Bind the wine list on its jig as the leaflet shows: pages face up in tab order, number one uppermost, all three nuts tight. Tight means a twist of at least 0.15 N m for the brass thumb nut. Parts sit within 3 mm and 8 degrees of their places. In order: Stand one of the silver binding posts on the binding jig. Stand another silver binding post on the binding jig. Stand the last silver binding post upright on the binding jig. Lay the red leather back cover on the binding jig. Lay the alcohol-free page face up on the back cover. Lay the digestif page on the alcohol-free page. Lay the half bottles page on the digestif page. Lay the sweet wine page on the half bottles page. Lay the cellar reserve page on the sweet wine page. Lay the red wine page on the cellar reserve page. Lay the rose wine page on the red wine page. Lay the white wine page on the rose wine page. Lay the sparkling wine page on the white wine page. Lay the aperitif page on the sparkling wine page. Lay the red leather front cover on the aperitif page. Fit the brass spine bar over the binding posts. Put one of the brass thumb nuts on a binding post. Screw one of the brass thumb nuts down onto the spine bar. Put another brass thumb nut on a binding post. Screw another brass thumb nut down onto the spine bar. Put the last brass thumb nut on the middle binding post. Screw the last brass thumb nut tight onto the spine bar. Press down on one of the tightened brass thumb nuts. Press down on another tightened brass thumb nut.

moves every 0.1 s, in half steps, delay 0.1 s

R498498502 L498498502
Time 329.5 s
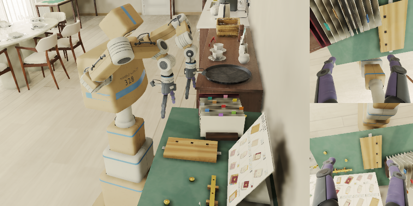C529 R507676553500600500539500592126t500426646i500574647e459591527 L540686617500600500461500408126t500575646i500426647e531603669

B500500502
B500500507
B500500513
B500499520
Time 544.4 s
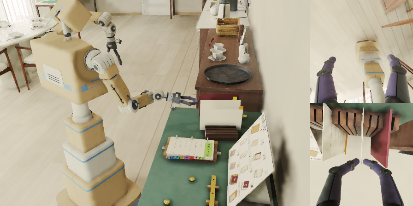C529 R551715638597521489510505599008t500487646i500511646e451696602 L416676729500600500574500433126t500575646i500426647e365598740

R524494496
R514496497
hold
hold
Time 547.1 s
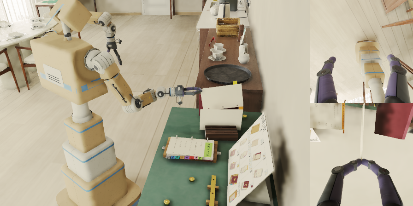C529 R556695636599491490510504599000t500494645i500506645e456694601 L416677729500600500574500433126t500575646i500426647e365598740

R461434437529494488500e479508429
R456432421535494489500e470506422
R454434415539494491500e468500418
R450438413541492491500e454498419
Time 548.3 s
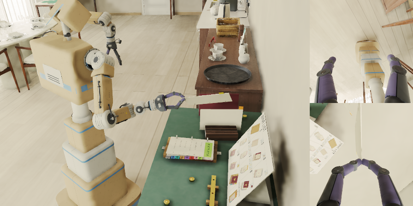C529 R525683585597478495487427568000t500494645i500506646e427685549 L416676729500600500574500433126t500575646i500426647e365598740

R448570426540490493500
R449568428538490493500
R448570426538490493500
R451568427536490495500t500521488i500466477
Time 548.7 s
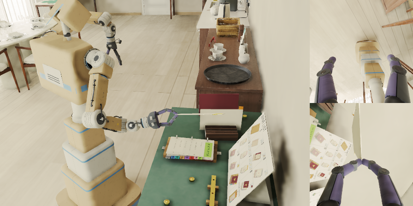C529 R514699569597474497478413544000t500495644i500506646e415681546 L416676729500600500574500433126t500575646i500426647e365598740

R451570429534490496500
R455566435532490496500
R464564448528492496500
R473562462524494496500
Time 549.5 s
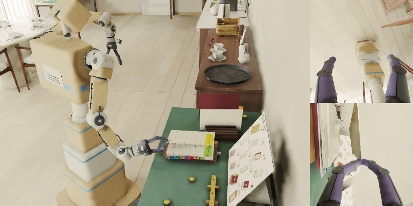C529 R502725551596471499471405511000t500495644i500507646e413694566 L416677729500600500574500433126t500575646i500426647e365598740

hold
hold
R498496500
hold
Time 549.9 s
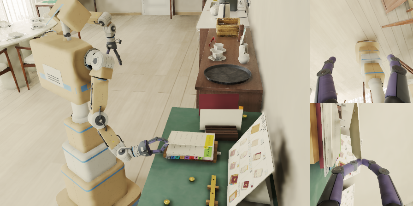C529 R502726550596471498472405511000t500495644i500507646e414695568 L416676729500600500574500433126t500575646i500426647e365598740

R498498502500500500500
R494512502502498502500
R490524505502498506500
R494526502
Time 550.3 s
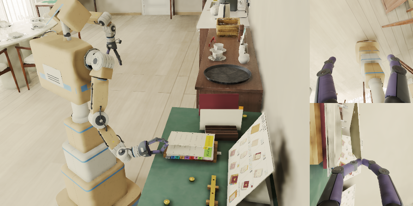C529 R501728551596473498473404510000t500495644i500507646e414695569 L416677729500600500574500433126t500575646i500426647e365598740

R498520500t500520489i500465476
R498520500498500500500
R498522500494500500500
R498520500492500507500e521504507
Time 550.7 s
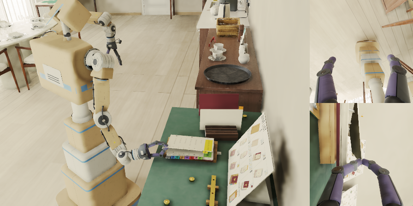C529 R501734551597474499474404511000t500495645i500507646e418698573 L416677729500600500574500433126t500575646i500426647e365598740

R498516498491502513500e501498488
R496508498493502511500e493496486
Re496498494
hold
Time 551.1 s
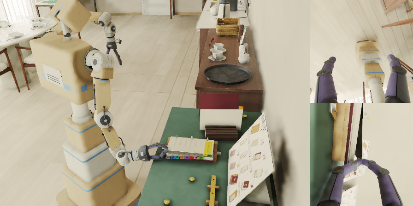C529 R501737551598481499481403516000t500495645i500507646e420698573 L416676729500600500574500433126t500575646i500426647e365598740

hold
Rt500510495i500480490
R496498498t500499500i500499500
R496498494t500498500i500502500
R495498490t500497500i500503500
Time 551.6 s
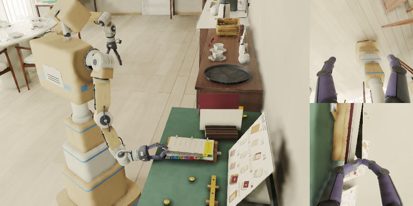C529 R501737551598480499481403516000t500494645i500508647e420698573 L416677729500600500574500433126t500575646i500426647e365598740

R484494479t500497500i500502499
R476490474498500500500
R479474491490502503500
R487456517480504503500e445464434
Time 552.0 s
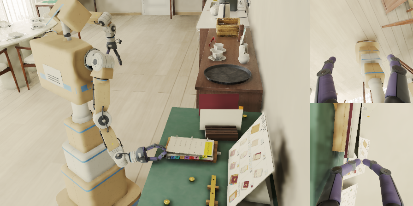C529 R498736547598481499482403518003t500491645i500511646e418697571 L416676729500600500574500433126t500575646i500426647e365598740

R507444542470508504500t500498500i500501500e449446411
R526440558461510509500t500498501e470444414
R537448564455510511500t500498501e493456436
R541454565453508511500
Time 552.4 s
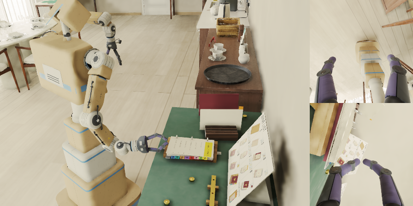C529 R501725556599487497489410541006t500489645i500511646e409687555 L416676729500600500574500433126t500575646i500426647e365598740

R545464567453506511500t500499500
R551472570451506512500t500499500
R558482576451504512500
R562490582453504511500
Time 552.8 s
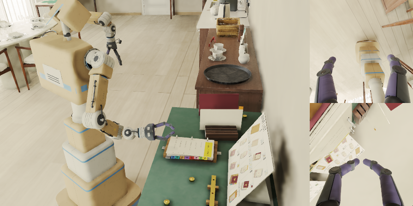C529 R512719571600494494500429570007t500488646i500512646e414684549 L416677729500600500574500433126t500575646i500426647e365598740

R564500584455504511500
R564506584457504511500
R564510582455502513500
R564512584453502513500
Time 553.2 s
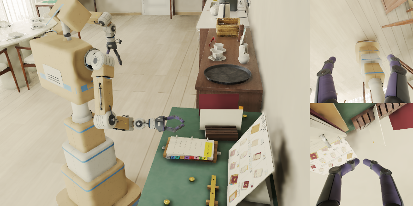C529 R526721588600500492507456590008t500487646i500512646e425691558 L416677729500600500574500433126t500575646i500426647e365598740

R562514582453500515500
R560514576455500515500
R549510563463500513500
R538506551471498510500
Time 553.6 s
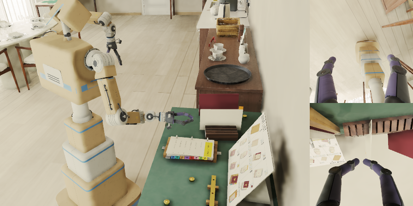C529 R541724605599507490511490599008t500487646i500512646e437697573 L416677729500600500574500433126t500575646i500426647e365598740

R518502527484498505500
R505498508494500502500
hold
hold
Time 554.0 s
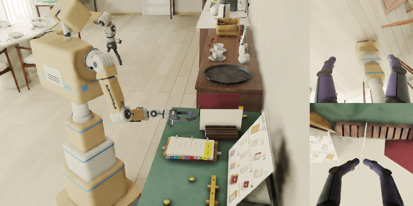C529 R544726610599510490510500599008t500487646i500512646e442698580 L416676729500600500574500433126t500575646i500426647e365598740

R504470498507500508500
R512446497511498513500e521486462
R520442497511498513500
R524454496509498511500
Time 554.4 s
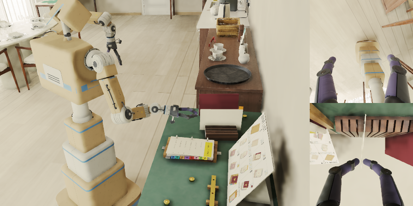C529 R546719610598517491510496599008t500487646i500512646e444696575 L416677729500600500574500433126t500575646i500426647e365598740

R528470496
R528486496502500502500
R518494497
hold
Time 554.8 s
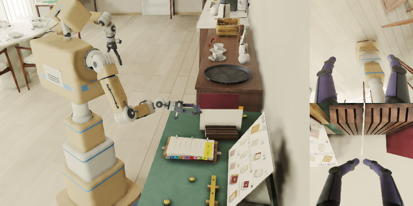C529 R553715609597521492510493599008t500487646i500512646e449694573 L416677729500600500574500433126t500575646i500426647e365598740

hold
R496496500
Rt500504500i500496500
hold
Rt500504500
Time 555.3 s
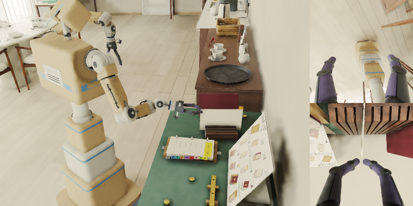C529 R553714609597521492510493599004t500489646i500510646e450694573 L416676729500600500574500433126t500575646i500426647e365598740

Rt500504500i500496500
Rt500504500i500496500
Rt500504498i500493497
Rt500513492i500479488
Rt500521487i500468479
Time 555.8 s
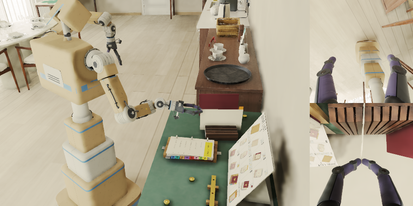C529 R553714609597521492510493599000t500493646i500507647e450694573 L416676729500600500574500433126t500575646i500426647e365598740

R498492500t500523486i500467477
R496470498
R496446496500500498500i500468478
R496436496499502486500
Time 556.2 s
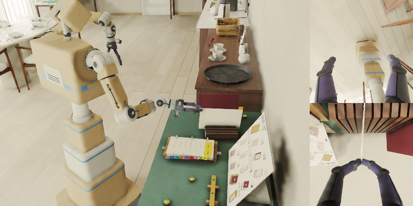C529 R553711609597521492510493599000t500494645i500506645e450693572 L416677729500600500574500433126t500575646i500426647e365598740

R498434496498502472500
R496444496495504458500
R491454493499504452500
R474472476513500461500
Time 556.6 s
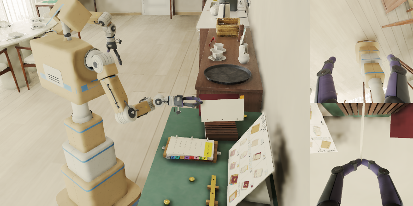C529 R553698608599499490510493599000t500494645i500506645e450693572 L416676729500600500574500433126t500575646i500426647e365598740

R457490457530496476500
R443508440541492483500
R437520428547490487500
R434526427549488488500e446486446
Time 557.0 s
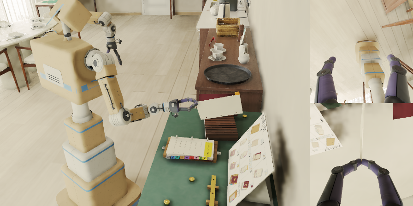C529 R543698598598484491504469595000t500494645i500506645e443694567 L416676729500600500574500433126t500575646i500426647e365598740

R434526427549488490500e448484452
R434528427549488490500e445484460
R435526429549488490500e444484470
R435526429549488490500e446486476
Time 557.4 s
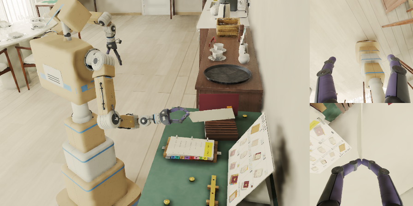C529 R530704582598481494493437577000t500494645i500506645e430690556 L416676729500600500574500433126t500575646i500426647e365598740

R434526427549488490500e447486482
R437526428548486493500
R436526426548486493500
R434530427548486493500
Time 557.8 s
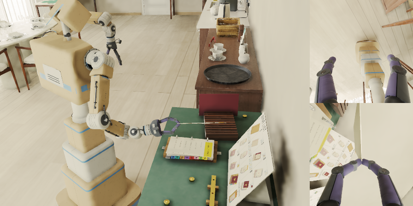C529 R516710567597478496482415549000t500494644i500506645e419686551 L416676729500600500574500433126t500575646i500426647e365598740

R437532430546486493500
R448536442542488493500
R458544453538488495500
R474546472524492496500
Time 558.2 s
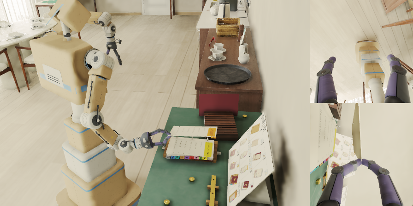C529 R504718553596474498475405518000t500494644i500506645e410687555 L416676729500600500574500433126t500575646i500426647e365598740

R485544487
R494526496502502500500
R498508498
hold
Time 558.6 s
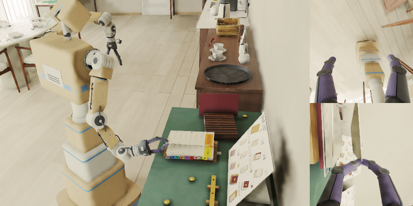C529 R502726551596473499474404510000t500494644i500506646e413694565 L416677729500600500574500433126t500575646i500426647e365598740

hold
hold
R496510502502500504500
R494524504503500508500
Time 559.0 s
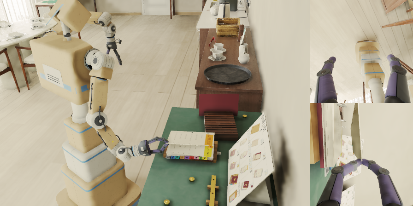C529 R502726550596474498474404510000t500494644i500506646e413694565 L416676729500600500574500433126t500575646i500426647e365598740

R494524502
R498518500t500521488i500467477
R498518500498500500500
R498520500496500500500
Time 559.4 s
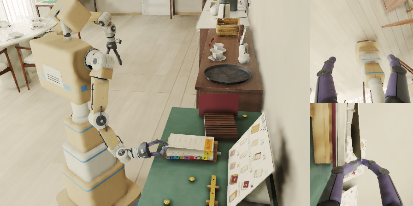C529 R501732551597477498477403510000t500494644i500506646e415696568 L416677729500600500574500433126t500575646i500426647e365598740

R498520500492502507500
R498516500491502515500
R496508498e492490476
R494502498498500504500e502498494
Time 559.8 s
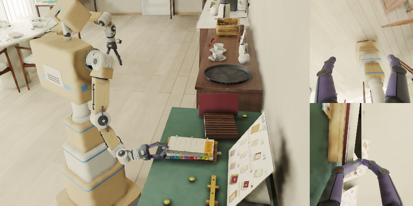C529 R501736551599483499483403515000t500494644i500506646e416696569 L416677729500600500574500433126t500575646i500426647e365598740

hold
hold
Rt500516492i500473484
R498498498t500505498i500490496
R496498494t500499500i500501500
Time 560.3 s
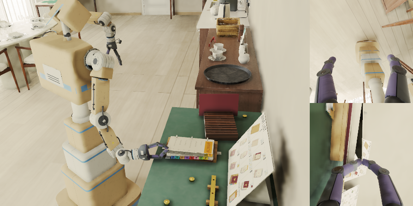C529 R501737551599484499484402515000t500494644i500506646e416696568 L416677729500600500574500433126t500575646i500426647e365598740

R493498490t500497500i500503500
R484496479t500495499i500504499
R476490474498502500500t500492500i500505499
R476478498490502503500t500492501i500505500
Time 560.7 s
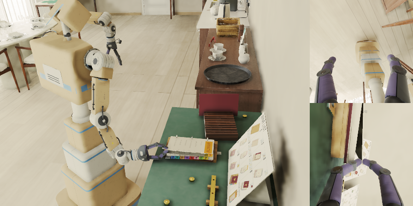C529 R500737549599484499484402515002t500492644i500510646e416696568 L416677729500600500574500433126t500575646i500426647e365598740

R482468533484502507500t500496502i500503501e447456434
R501462566477504514500e458444419
R519462589471504518500
R527464598467504520500
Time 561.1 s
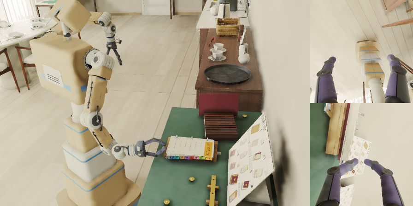C529 R498731554599489498490404526013t500485646i500514646e408688556 L416676729500600500574500433126t500575646i500426647e365598740

R531464596467502520500
R531462596467498520500
R531460596465498521500
R533460596465498521500
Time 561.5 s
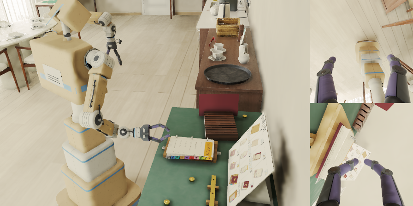C529 R504725575600505496506413548013t500485646i500514647e411683548 L416677729500600500574500433126t500575646i500426647e365598740

R535462596467496520500
R537462596467494520500
R539466593467494520500e545544563
R543468593466492523500e538550587
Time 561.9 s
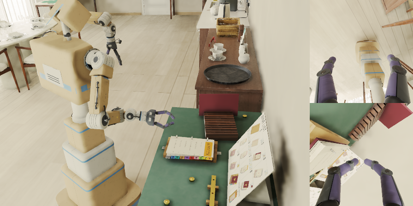C529 R512718595598520495518429568013t500485646i500514647e418689555 L416677729500600500574500433126t500575646i500426647e365598740

R547470591468490522500e530550610
R549472591468490522500e530544632
R551476591467490520500e539530644
R553478588469488520500e547512647
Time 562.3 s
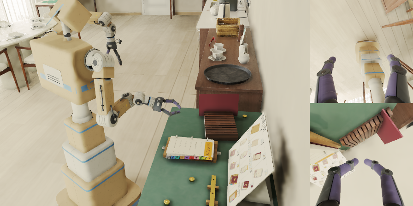C529 R523712615594534494523451584013t500485646i500514647e425699578 L416677729500600500574500433126t500575646i500426647e365598740

R557480588470486522500e553496651
R558482586470486524500e555476648
R558484584472486522500e558458638
R558484586472484522500e565446626
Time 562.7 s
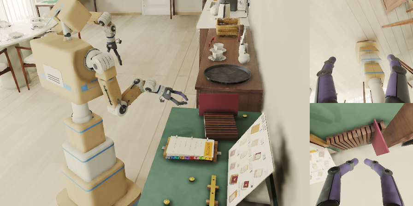C529 R535710634588547493522475594013t500485646i500514647e436699609 L416677729500600500574500433126t500575646i500426647e365598740

R556484582474484522500
R547486567477486520500
R536488548483488513500
R518492525
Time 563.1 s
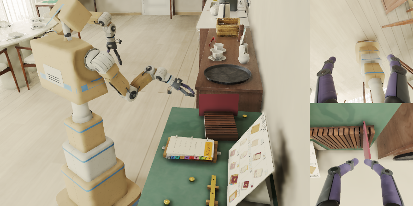C529 R548708651580559492513496599013t500485646i500514647e450687630 L416677729500600500574500433126t500575646i500426647e365598740

R502494506498498502500
hold
hold
hold
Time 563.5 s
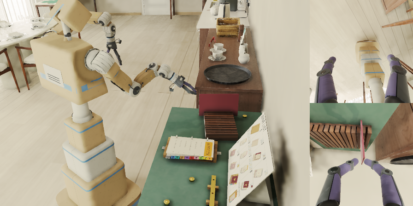C529 R550707655579561492510500599013t500485646i500514647e453684633 L416676729500600500574500433126t500575646i500426647e365598740

hold
hold
R498496496
hold
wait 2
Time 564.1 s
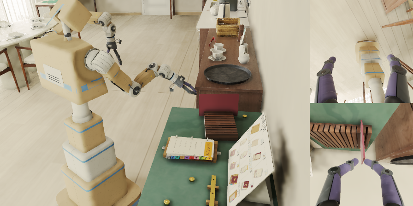C529 R550707654579561492510500599013t500485646i500514647e453684633 L416676729500600500574500433126t500575646i500426647e365598740

R520498499498500496500
R542500499493498490500
R554502500491498487500
R556500500491498487500
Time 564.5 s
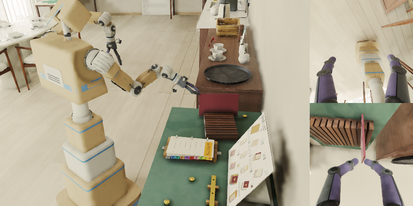C529 R556707654581558490510503599013t500485646i500514647e456683632 L416677729500600500574500433126t500575646i500426647e365598740

R558500500491498487500
R558500500493498486500
R550502498495498488500
R540504497495498492500
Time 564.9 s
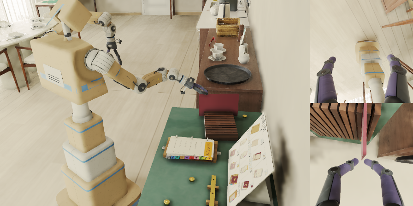C529 R569708654586549487510509599013t500485646i500514647e462679632 L416677729500600500574500433126t500575646i500426647e365598740

R528506498
R522506496
R516508497
R512510495502498500500
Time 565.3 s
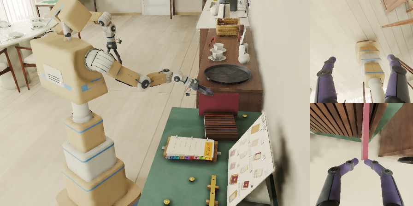C529 R576711654587547486510510599013t500485646i500514647e468674632 L416676729500600500574500433126t500575646i500426647e365598740

R512508495
R510508495502500500500
hold
R496498498
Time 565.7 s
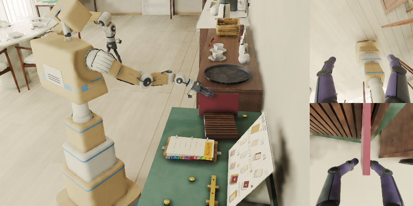C529 R579713653587547487510509599013t500485646i500514647e471671632 L416676729500600500574500433126t500575646i500426647e365598740

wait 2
R496494496
hold
R494494496
R492492497
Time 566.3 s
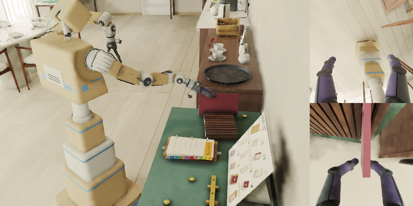C529 R579714653587547487510509599013t500485646i500514647e471671632 L416676729500600500574500433126t500575646i500426647e365598740

hold
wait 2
Rt500505500i500495500
hold
Rt500506500i500495500
